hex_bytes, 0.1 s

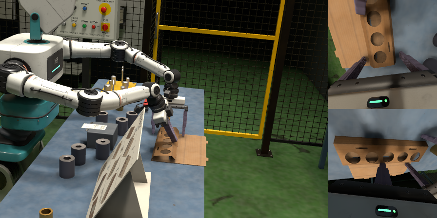R 105 775 1758, 44 87 20, 8 -26 96, 0. L 85 808 1906, 2 99 -12, -100 3 8, 126. Base. Camera 825, 3 34 94, 100 -8 0

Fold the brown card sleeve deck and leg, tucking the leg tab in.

8118017FC800800800FFF80381E800800800800536800800800
